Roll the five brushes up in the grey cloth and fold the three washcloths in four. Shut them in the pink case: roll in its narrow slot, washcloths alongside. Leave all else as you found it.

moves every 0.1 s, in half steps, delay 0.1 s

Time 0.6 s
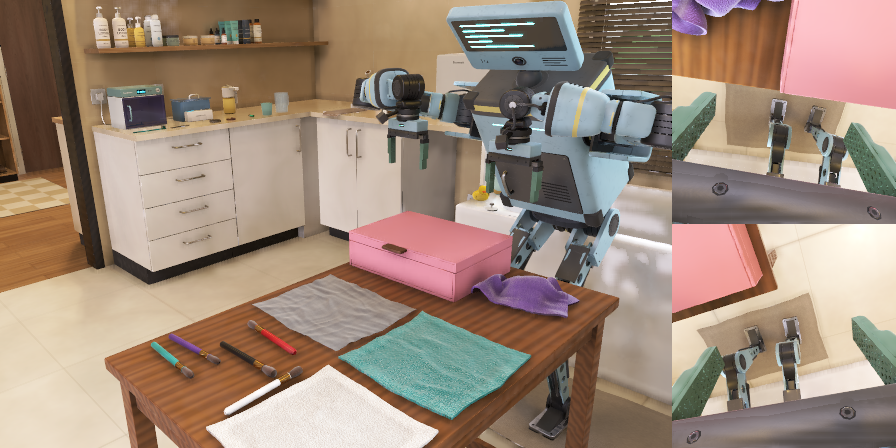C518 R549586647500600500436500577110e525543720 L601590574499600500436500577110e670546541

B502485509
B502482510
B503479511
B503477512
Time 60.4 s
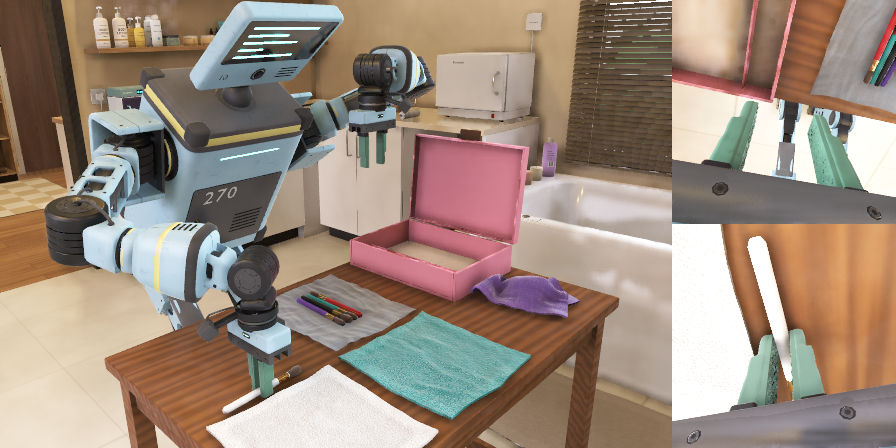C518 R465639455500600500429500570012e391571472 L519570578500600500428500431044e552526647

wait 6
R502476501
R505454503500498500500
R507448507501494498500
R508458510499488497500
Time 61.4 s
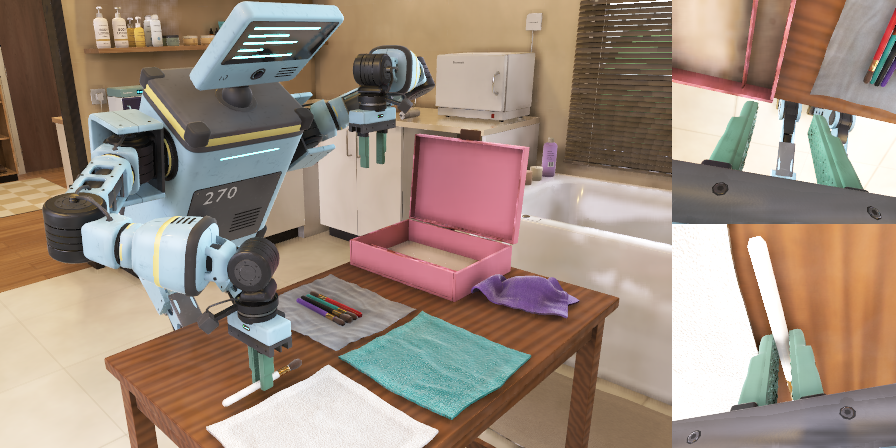C518 R466634455500600500429500570011e390569471 L519570578500600500428500431044e552526647

R510468514499482494500
R511480520500476493500
R512486525501472491500
R510488531500472490500
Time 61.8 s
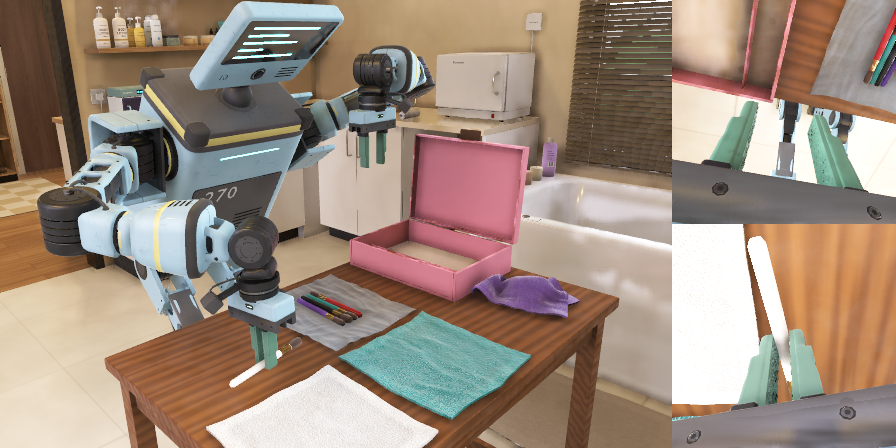C518 R468627459504600500420503560011e389567471 L520570578500600500428500431044e552526647

R511488537500472490500
R510490541501472491500
R511492544501472491500
R511492547500472490500
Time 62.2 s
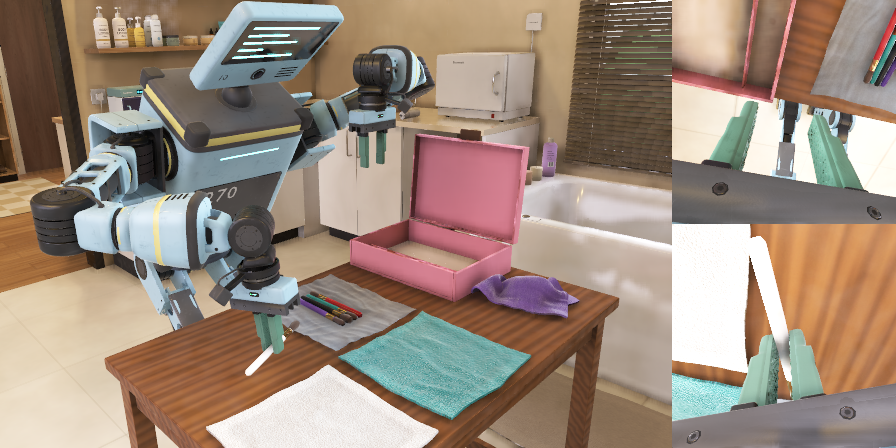C518 R470625466511599501410509542011e387567471 L519570578500600500428500431044e552526647

R512492550500472490500
R511494551501472491500
R510496548501472491500
R510498548501472491500e496498499
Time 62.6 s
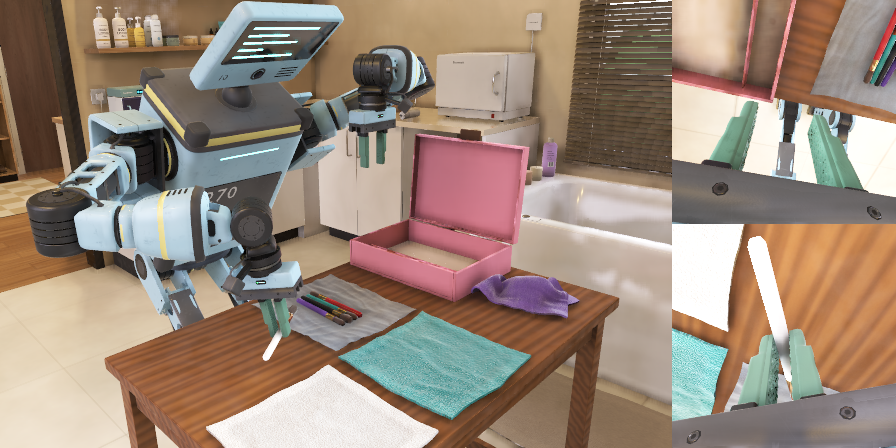C518 R472623477517598504404516522011e385567471 L519570578500600500428500431044e552526647

R510498548500472490500
R510498548500472490500
R511500547501470491500
R511500547501470491500
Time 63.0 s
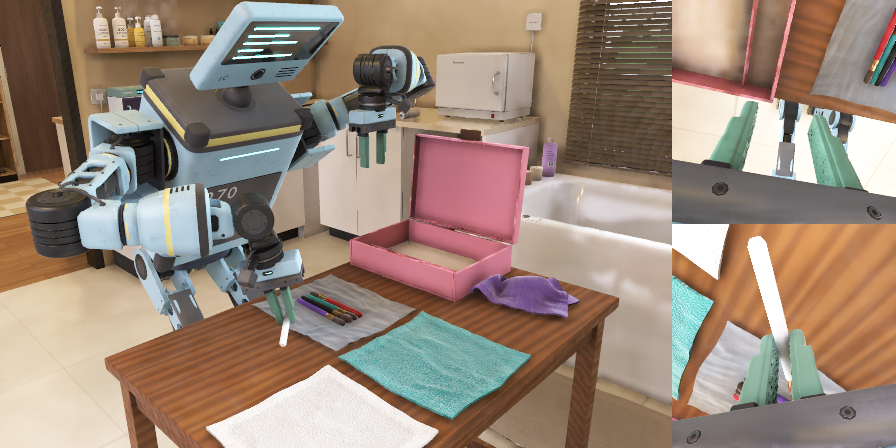C518 R474623487523597508403523502011e385567471 L519570578500600500428500431044e552526647

R510502548500472490500
R506504551500472490500
R505506552501472491500
R507508553500472493500
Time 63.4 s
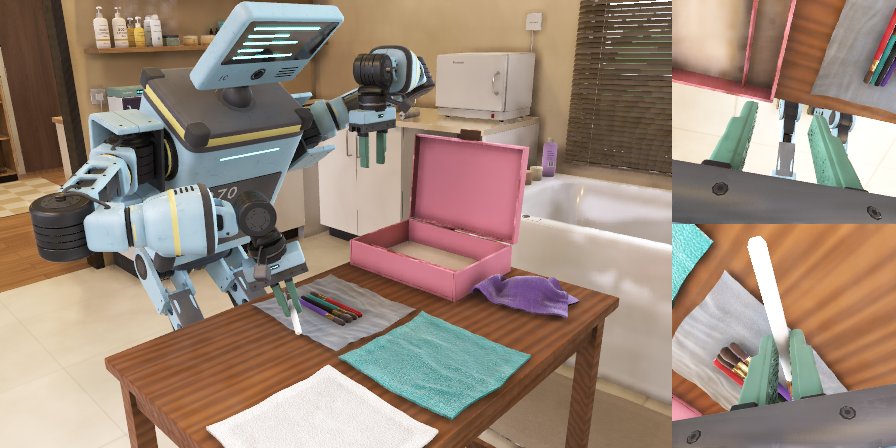C518 R476623498527595514406530481011e386569471 L520570578500600500428500431044e552526647

R508510552498472492500
R508510552500472490500
R509514550500472490500e513508502
R511516547500472490500
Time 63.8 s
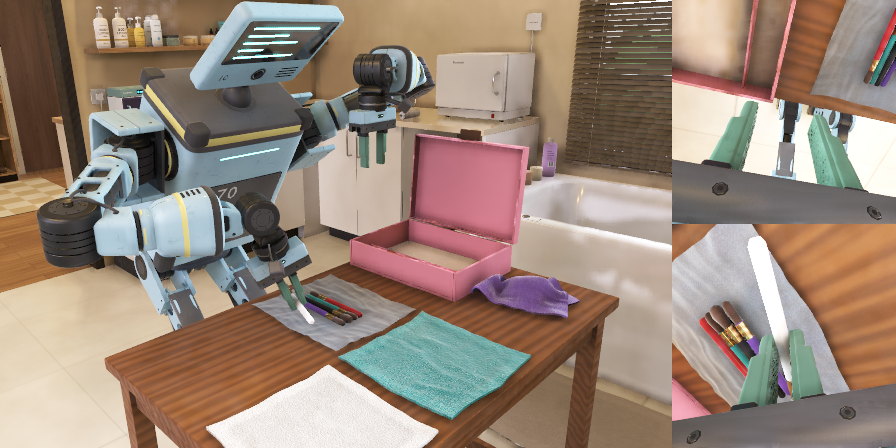C518 R478625510530593520416536459011e389572472 L520570578500600500428500431044e552526647

R516518540501472491500
R518520537501474491500
R518524530500480493500
R517530524499486497500
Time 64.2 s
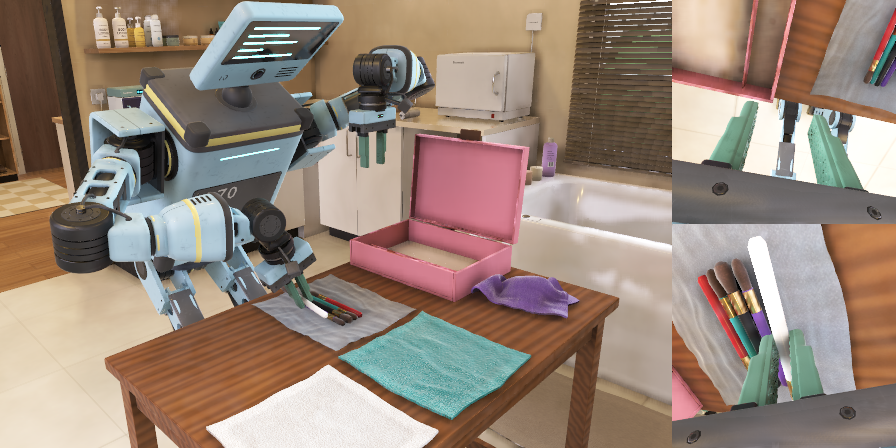C518 R481629518532591526427541445011e392575473 L520570578500600500428500431044e552526647

R516534516499494497500
R512534511
R504520505500500500500
R502506501
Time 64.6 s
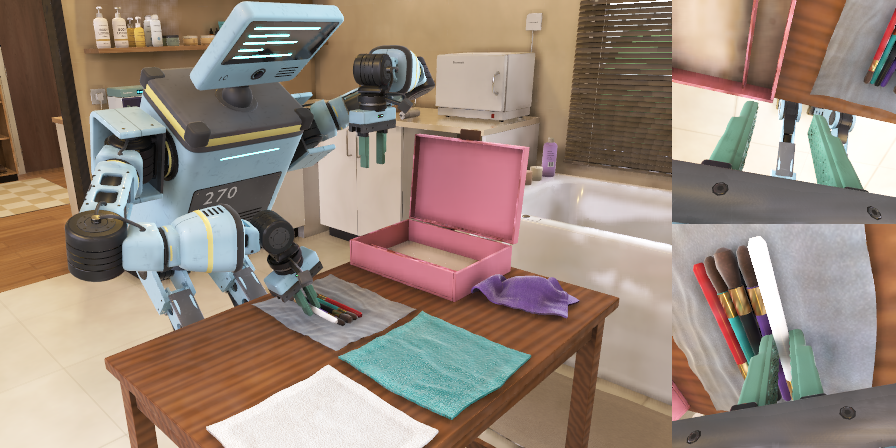C518 R484636522532591528432542441011e396579474 L520570578500600500428500431044e552526647

hold
R500500500
R500500500500500500510
hold
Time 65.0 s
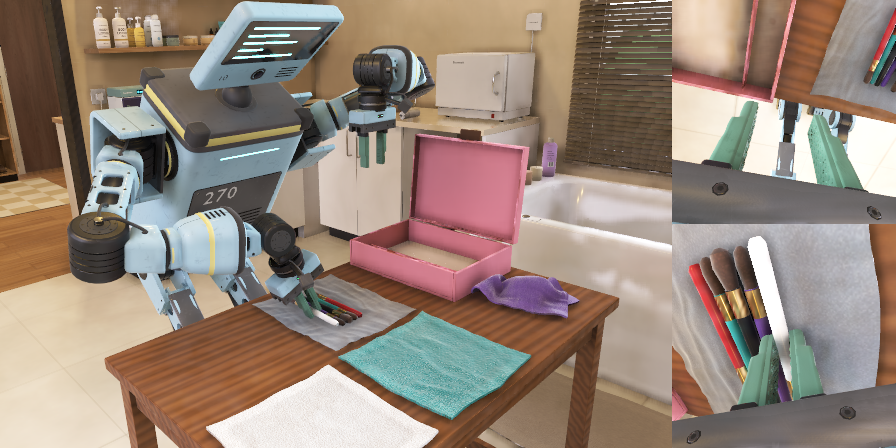C518 R484637522532591528432542441012e397580474 L520570578500600500428500431044e552526647

hold
hold
hold
hold
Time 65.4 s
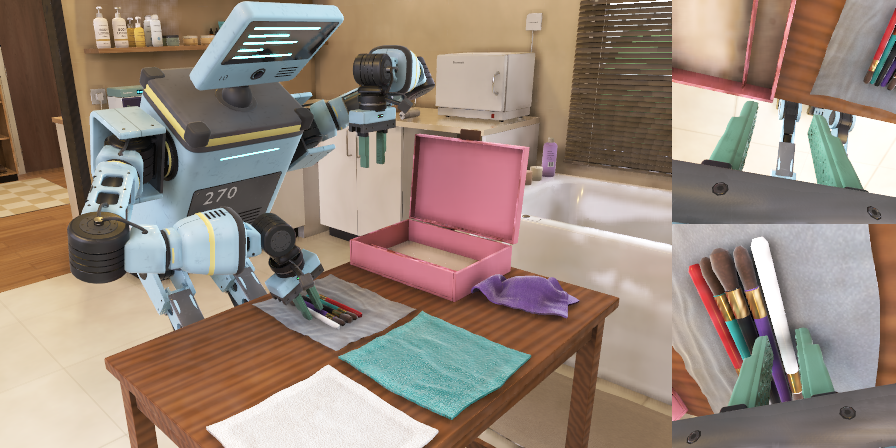C518 R484637522532591528432542441021e397580474 L520570578500600500428500431044e552526647

hold
R495484497 L504508481
R490468490500500500503 L507516459500500500496
R486462485499500502500 L506526436
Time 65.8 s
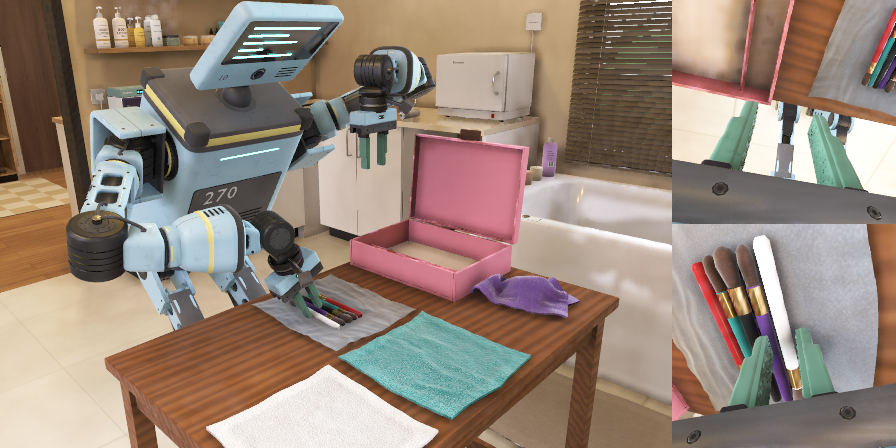C518 R484634522532591528432542441021e396579474 L520571576500600500428500431044e552526646

R484464489498500503500 L506534421500500500497
R482470495497500505500 L505538416
R479480502493500510503 L502540416500502500500
R474486509490500510500 L499540414e486506422
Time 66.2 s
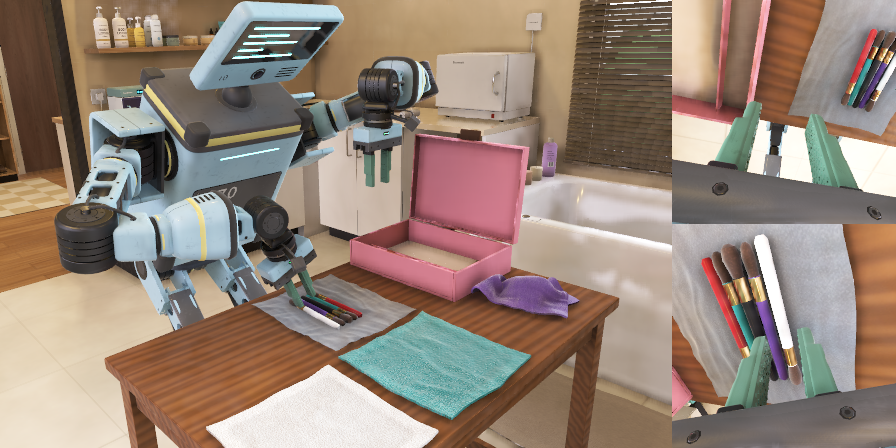C518 R480627520529592526430539440027e394575473 L521578559499600501428500431039e552528631

R470490516490498510503 L497542413498502499500
R465490519490498510500e507480497 L495542412
R464492524492500512500e511478498 L492544414498502499497
R465492527492500512500e513484499 L488546416498502499497
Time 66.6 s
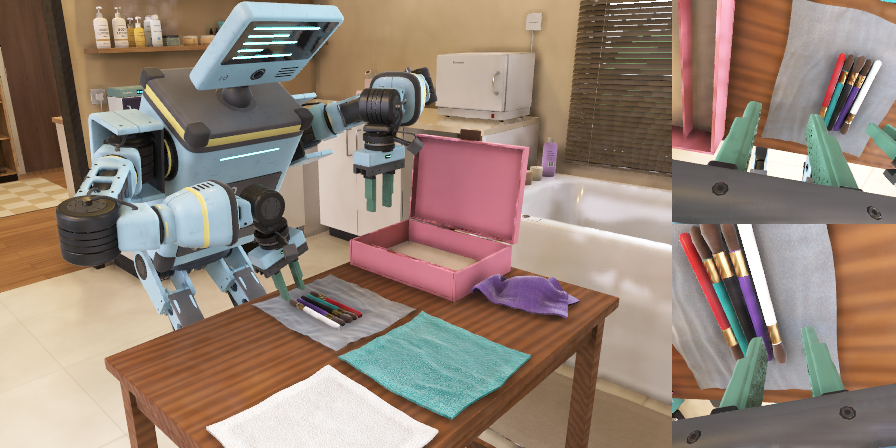C518 R473625524522596519428529437030e395571472 L520587540499600501427500432039e548531614

R465494527492498512504 L485546419
R467496526490498510500 L479546425498502499500
R470498523490500510500 L474548429
R476498520493500510500 L465550434
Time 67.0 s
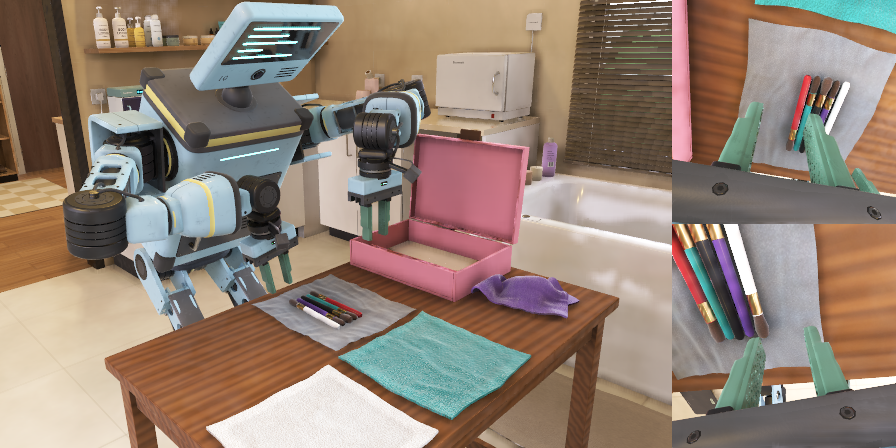C518 R466624529514598512427519435034e398569472 L517597523500600501426501433036e542537598

R480500518493500510500 L457552439e457530439
R483504517492500509500 L452552440499502502500e453530441
R484508516492500509500 L446552438e444530440
R487512515492500509500 L446554438498500499500
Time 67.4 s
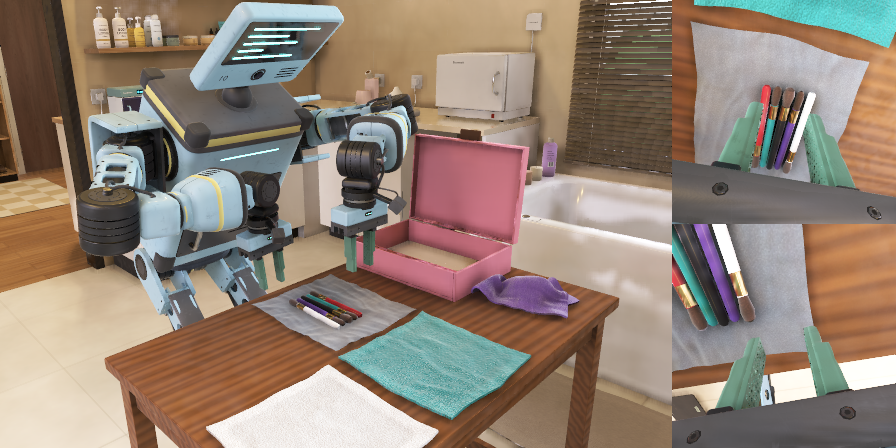C518 R461625533507600506426510434034e403568473 L507608510499600501425500433036e532544584

R490516515493498507500 L447560444
R493520510494498508500 L459562454
R494524505494500508500 L468566466
R498530503 L480568479
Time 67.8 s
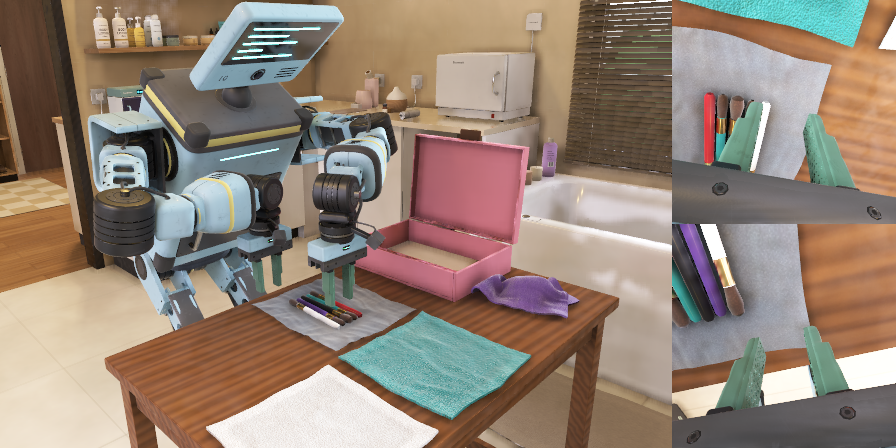C518 R459628535501600501426501433034e409569475 L497622499500600501426500433036e519553572

R499534502 L488566489
R500534500 L495554494
R500528500 L495540497e489518495
R500516500 L500524500
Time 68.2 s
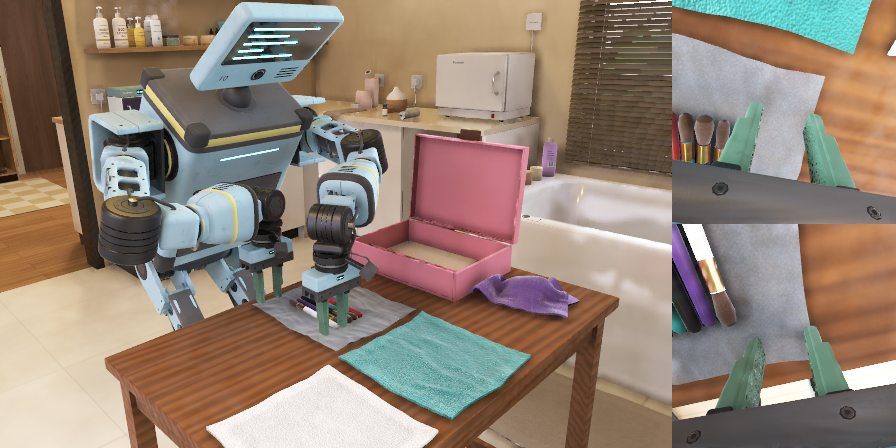C518 R459635536500600500425500433034e410573476 L494635496500600501426500433036e514562569

hold
hold
hold
R500504500 L500504500
R502508501 L500508500
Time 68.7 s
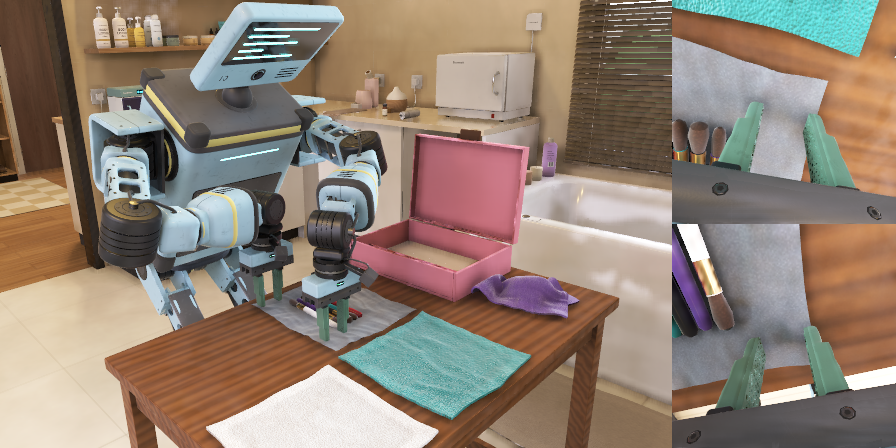C518 R459637536500600500425500433034e410574476 L495636496500600500426500433036e513563569

R502512501 L500512500
R502510501 L500510500
R502506501 L500506500
L500502500
